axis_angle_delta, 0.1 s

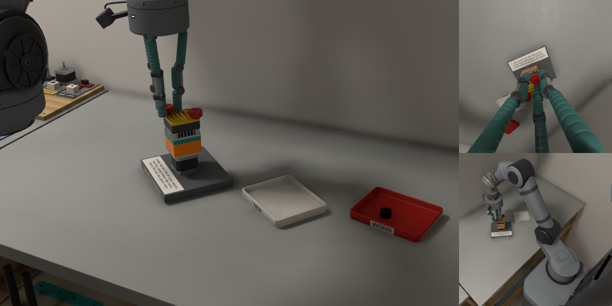R 578 -32 142, 0 0 -100, 33 94 0, 23. Base. Camera -217 -584 535, 78 42 -46, 46 -89 -3

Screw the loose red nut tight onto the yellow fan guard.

position: 0.0 0.0 0.0; rotation: -0.01 -0.01 -1.00 29.5; gripper: 1.5
base: 0.0 0.0 0.0
